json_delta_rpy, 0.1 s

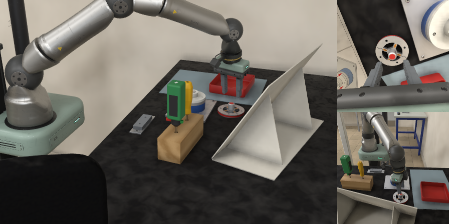R 639 308 803, 4 13 -99, -95 31 0, 44. Camera 929 -1154 1441, -30 85 -44, 94 33 0

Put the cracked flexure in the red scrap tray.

{"arm": {"position": {"x": -0.1, "y": 0.2, "z": -4.4}}}
